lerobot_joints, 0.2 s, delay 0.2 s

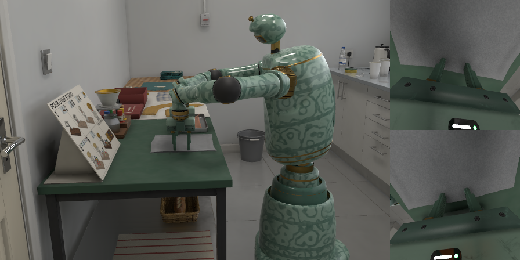R joints 98 -5 -88 68 118 -109 9, 529 79 16, 0 0 -100, 99 15 0, 45. L joints 111 58 -107 110 119 -94 -2, 496 287 16, -1 0 -100, -99 -14 1, 45. Torso joints 208. Base. Camera 201 1802 492, 15 -96 -25, -99 -15 -2
{"right_j1.pos": 97.7, "right_j2.pos": -4.5, "right_j3.pos": -88.4, "right_j4.pos": 68.2, "right_j5.pos": 118.0, "right_j6.pos": -108.7, "right_j7.pos": 9.2, "right_grip.pos": 41, "left_j1.pos": 111.4, "left_j2.pos": 57.6, "left_j3.pos": -106.6, "left_j4.pos": 109.7, "left_j5.pos": 118.7, "left_j6.pos": -94.4, "left_j7.pos": -2.2, "left_grip.pos": 41, "t1.pos": 208.2, "forward.pos": 0.0, "left.pos": 0.0, "turn_left.pos": 0.0}

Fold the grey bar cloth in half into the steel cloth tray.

{"right_j1.pos": 97.3, "right_j2.pos": -5.0, "right_j3.pos": -88.4, "right_j4.pos": 67.0, "right_j5.pos": 118.2, "right_j6.pos": -108.8, "right_j7.pos": 8.5, "right_grip.pos": 32, "left_j1.pos": 111.1, "left_j2.pos": 57.5, "left_j3.pos": -106.7, "left_j4.pos": 109.4, "left_j5.pos": 118.6, "left_j6.pos": -94.5, "left_j7.pos": -2.5, "left_grip.pos": 32, "t1.pos": 207.7, "forward.pos": -0.2, "left.pos": -0.3, "turn_left.pos": 0.0}
